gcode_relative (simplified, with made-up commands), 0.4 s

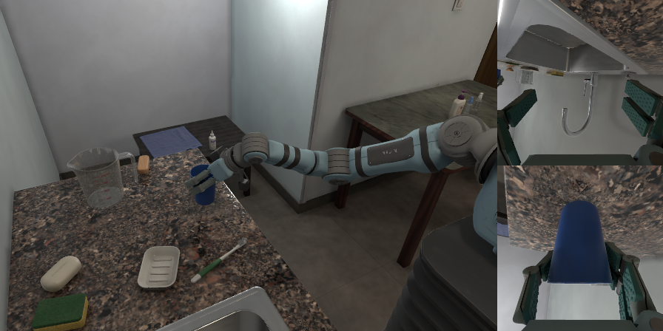R 495 -612 114, 43 -59 -68, 81 59 -1, 70. L 527 239 98, 63 -67 -38, 69 72 -12, 120. Camera 719 149 700, -36 -74 -56, -90 43 2

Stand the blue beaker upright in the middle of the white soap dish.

T1 G91 G1 X56.8 Y54.2 Z24.3 A-0.3 B0.0 C14.9 S63.4
